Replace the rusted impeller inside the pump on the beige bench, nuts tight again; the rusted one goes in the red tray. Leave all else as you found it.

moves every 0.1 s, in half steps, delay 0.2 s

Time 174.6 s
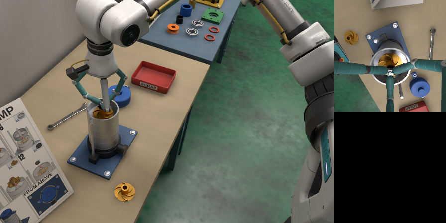C546 R475653400500600500472500596009t500489667i510506666m491505666e553560445

R501496498500376500500e495532515
R501496498500362500500
R501498498500358500500t500505498i495496497m504498498e497528513
R501498498500356500500t500505497i494496496m505497497
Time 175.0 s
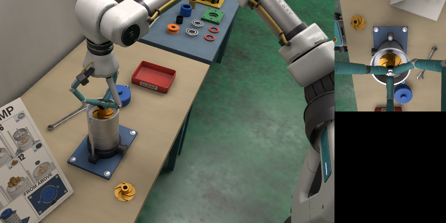C546 R475653400500600500430500571009t500489667i510506667m491505666e552563447

R501498498500354500500t500506497i494495496
R501498498500354500500e497532513
R501498498500354500500t500505497
R501496498500354500500e498524509
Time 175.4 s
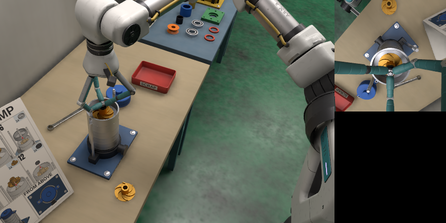C546 R474653400500600500400500497009t500490667i510506667m491505666e552568449

R501496498500354500500
R501496498500354500500
R501496498500354500500e498526509
R501498498500354500500
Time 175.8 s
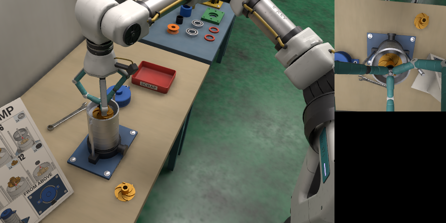C546 R474653400500600500435500424009t500490667i510506667m491506666e551572450

R501498498500356500500e497522507
R501498498500356500500
R501498498500354502500e499520506
R502498500500354502500
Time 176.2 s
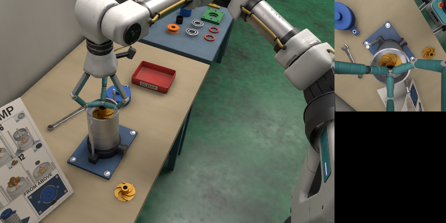C546 R474653400500600500512500401009t500490666i509506667m491505666e551577451

R502496500500354500500
R502498500500354500500e497522505
R502498500500354500500
R501498498500354500500e501516506
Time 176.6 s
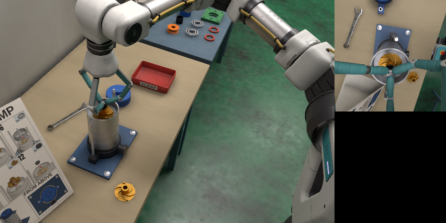C546 R474653400500600500581500442009t500490666i509506667m490505666e550580452

R501496498500356500500
R501496498500362500500t500503498i496497497m505498497
R501498498500400500500t500501499i498499499m502499499
Rt500499500i500501500m499500500
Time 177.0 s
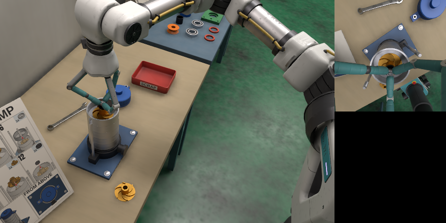C546 R474653400500600500596500530009t500490666i509506666m490505666e549583453

R501498498t500499500i501501500m498501500
Rt500498500i502501500m498501500
Rt500498500i503501500m498501500
Rt500494500i505502500m495503500
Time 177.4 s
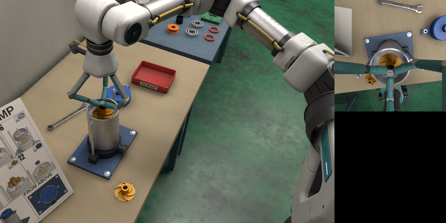C546 R474653400500600500586500551012t500488667i510507667m489506666e549585453

Ri505502501m496503501
Rm497502501
Rt500498501
hold
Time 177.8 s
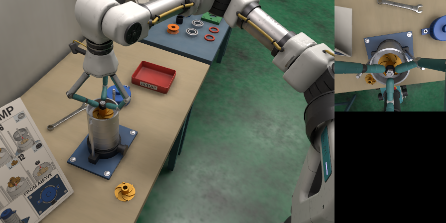C546 R474653400500600500586500551023t500482667i515509667m484509667e549585453

hold
R501474498i501500500e504484499
R501452498500502500500t500498500i503502500m497502500
R501438498500516502500t500492500i508504500m492504500
R503442497500536500500t500487506i511507506m488507506
R501458498500564500500t500484521i514508521m486508521
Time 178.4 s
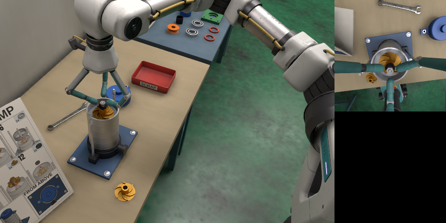C546 R474649400500600500586500551028t500479668i518510668m483510667e550583453

R501474498500588500500t500484528i509506528m491506528e503478495
R501484498500606500500t500484523i508505521m492505521e503476497
R501488498500614500500t500486511i515508512m486508512e503480497
R501490498500616500500t500485503i517509504m483509504e505480497
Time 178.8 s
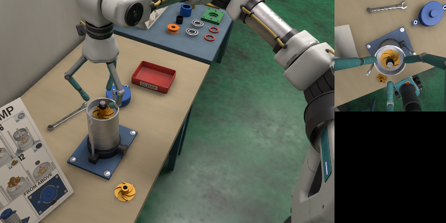C546 R474642400500600500600500508070t500456696i535520695m465520695e550577452

R501492498500616500500m487507502e501484496
R501494498500618500500e503480495
R501496498500618500500
R501500498500616500500m499501500
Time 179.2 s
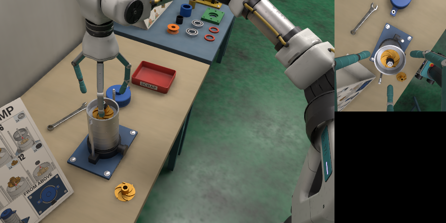C546 R474641400500600500588500452104t500442699i551529699m450529699e551574451

R503502495500610500500e503488497
R501502498500594500500
R501500498500572500500
R501498498500544500500
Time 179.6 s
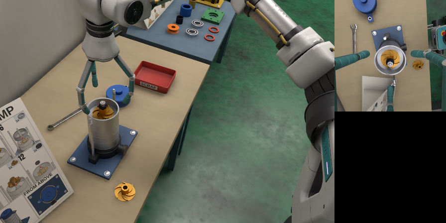C546 R475642400500600500541500409105t500441699i551529699m449530699e552572450

hold
hold
hold
hold
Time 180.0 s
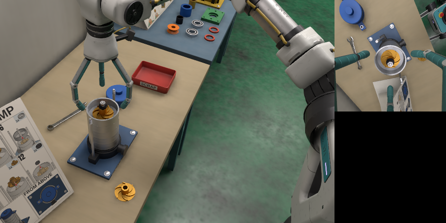C546 R474642400500600500516500401105t500441699i551529699m449530699e552570450

R501516496
R501536494e494512501
R501548496
R501548496
R503546497
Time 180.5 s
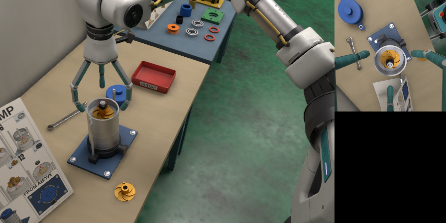C546 R474644400500600500516500401106t500441699i551529699m449530699e552571450

R501538498
R501524498
hold
hold
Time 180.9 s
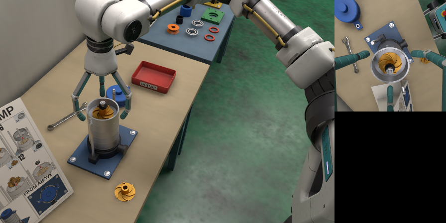C546 R474652400500600500516500401106t500441699i551529699m449530699e551574451

Rt500503500i497498500m503498500
Rt500509500i492496500m508496500
Rt500513500i489494500m511494500
R501498498t500512500i490494500m510494500
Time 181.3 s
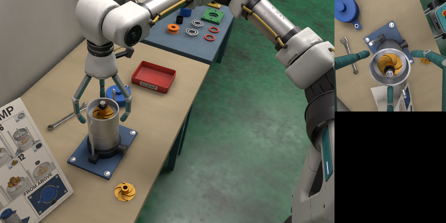C546 R474654400500600500516500401105t500441699i551529699m449530699e551575451

Rt500505500i493496500m507496500
Rt500512498i484491498m515491498
Rt500520497i474485496m525485496
Rt500521497i473484495m526485495
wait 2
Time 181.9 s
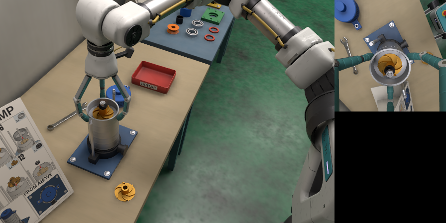C546 R474654400500600500516500401082t500453699i541524699m459524699e551575451

R501490496
R501482496
R501468496
R501456498
R501440498
R501430498e504468489
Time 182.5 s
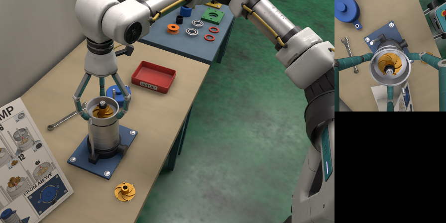C546 R474651400500600500516500401082t500453699i541524699m459524699e551575451

R501430498e504472491
R503438497e504474491
R501458498
R501476498
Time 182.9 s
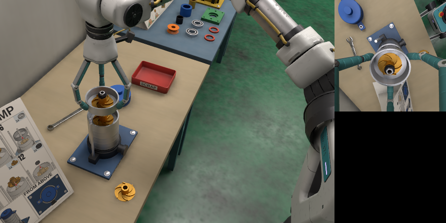C546 R474641400500600500516500401082t500453699i541524699m459524699e552570450

hold
hold
hold
hold
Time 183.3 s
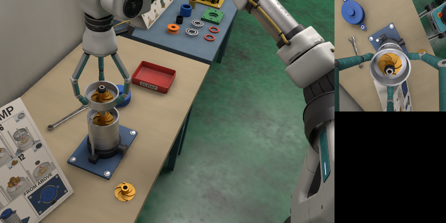C546 R474638400500600500516500401082t500453699i541524699m459524699e552568449

R511490504
R526484514
R551482533
R576488552
R596492568e592512569
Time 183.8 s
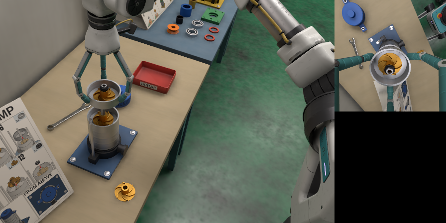C546 R476637401500600500516500401082t500453699i541524699m459524699e554568450

R609496577e607514571
R611500577
R605512572
R583540556
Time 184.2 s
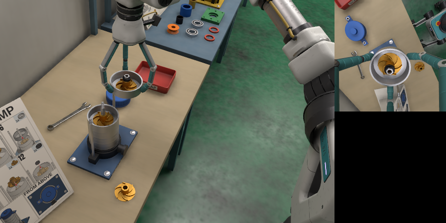C546 R494636415499600500516500401082t500453699i541524699m459524699e572570463

R561574539
R540604523501500498500e540554530
R528624516e526554523
R523634511e519558520
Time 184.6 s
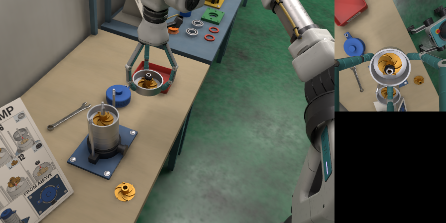C546 R505644422499600499516500401082t500453699i541524699m459524699e583575470

R521636509i475484495m526487495e516560515
R518626508e511558514
R516612507e509548510
R513588503
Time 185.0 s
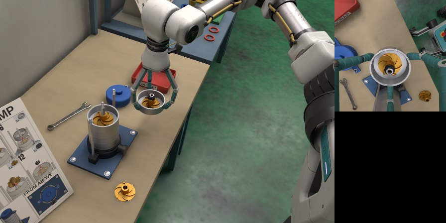C546 R508667425500600500516500401082t500453699i542524699m459524699e586584473

R509566502
R504550499
R502544500
R501542498
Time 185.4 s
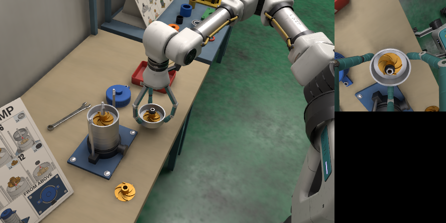C546 R510683426500600500516500401082t500453699i542523699m459525699e586592474

R501536498
R501524496t500519498i474486495m525485495
R501510498
hold
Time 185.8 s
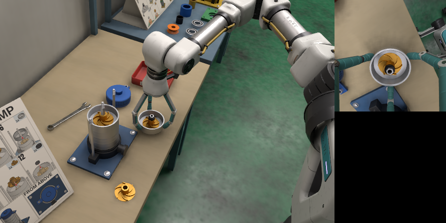C546 R510689426500600500516500401082t500453699i542523699m459525699e585595474

hold
Rt500514498i480489497m519489497
R501498498t500505500i493496500m507496500
Rt500499500i501500500m500501500
Rt500499500i501500500m499501500
Rt500498500i502501500m499501500
Rt500498500i502501500m498501500
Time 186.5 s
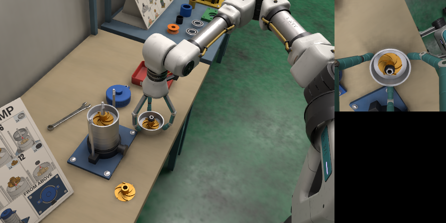C546 R510690426500600500516500401086t500451699i543525699m457525699e585595474

Rt500494500i505502500m495502500
Rt500492500i506503500m493503500
R501498498m495502500
Rm496502500
Rm496502500
Rm495503500
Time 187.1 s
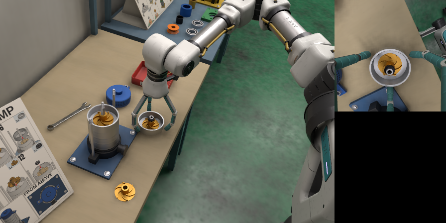C546 R510690426500600500516500401099t500443699i549528699m454527699e585595474

Rm494503500
hold
Rm493504500
hold
Rm492504500
hold
Rm491505500
R499484496t500498500i502501500m489506500
R499458496m488507500
R499422496m495503499e510470500
R497386495m504498500e514454499
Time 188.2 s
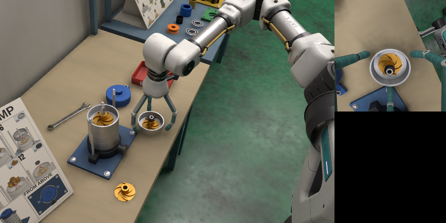C546 R510688426500600500516500401109t500441699i551529699m443533700e585595474

R491362490m506497500e505444495
R484346485m505497500e497438488
R481344482e488438484
R477342481m501499500e483440481
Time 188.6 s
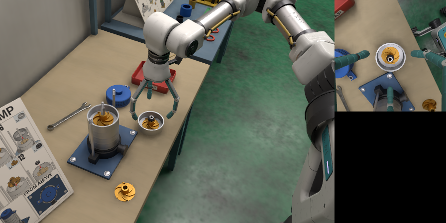C546 R509668425499600500516500401107t500441699i551529699m448531699e586586473

R469360472e470444476
R453392460e449446467
R429432443
R402466425
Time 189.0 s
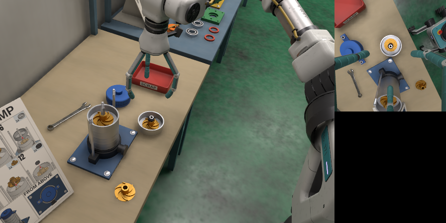C546 R504647422499600500516500401106t500441699i551529699m449530699e584578471

R387486414
R382498409e381482423
R394500418
R419500435
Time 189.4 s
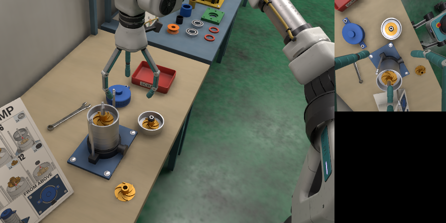C546 R486641409501600500516500401106t500441699i551529699m449530699e563571458

R447500457
R472500478
hold
hold
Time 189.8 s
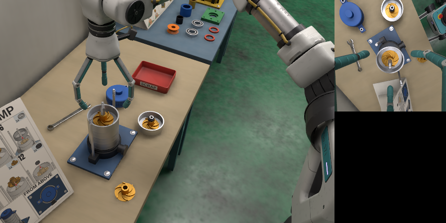C546 R475642401501600500516500401106t500441699i551529699m449530699e553570451

hold
hold
R501516496
R503538495
R503558495
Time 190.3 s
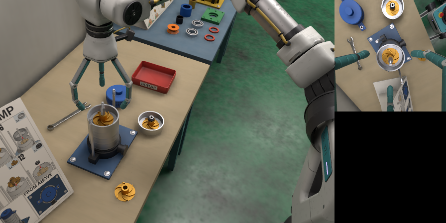C546 R474642400500600500516500401106t500441699i551529699m449530699e552570450

R501568496e494532508
R501564496e491530506
R501554496e493522506
R501544496
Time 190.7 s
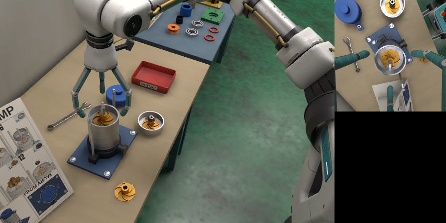C546 R475650400500600500516500401106t500441699i551529699m449530699e551574451

R503538497
R501524498
R501512498
hold
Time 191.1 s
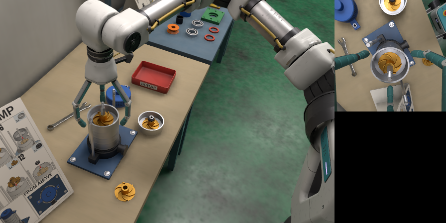C546 R474658400500600500516500401106t500441699i551529699m449530699e550577451

Rt500504500i497499500m503498500
Rt500509500i492496500m508496500
Rt500513500i489494500m511494500
Rt500511500i490494500m510494500
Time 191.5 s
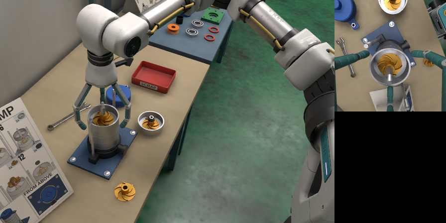C546 R474660400500600500516500401105t500441699i551529699m449529699e550578451

Ri493496500m507496500
Rt500513499i484490498m515491498
Rt500521497i474484495m525485495
Rt500522497i473484495m526485495
Ri474484495
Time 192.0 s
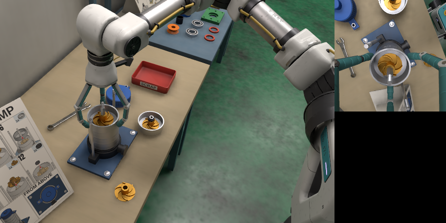C546 R474660400500600500516500401082t500453699i541525699m459524699e550578451

Rt500521497
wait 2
R501490498
R501482498
R501468498
R501454496
R501440496
R503426497t500520497i475483495
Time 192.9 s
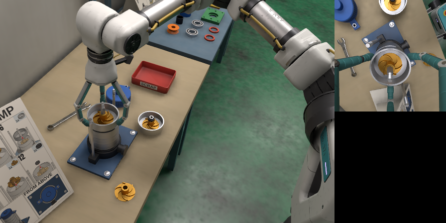C546 R474657400500600500516500401082t500453699i541525699m460524699e550577451

R503420497e506468492
R503420497e506466490
R501428498e506468490
R501440498
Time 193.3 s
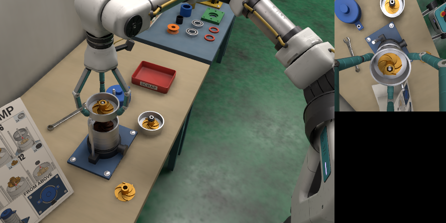C546 R474647400500600500516500401082t500453699i541525699m460524699e551573451

R501458498
hold
hold
R501494496
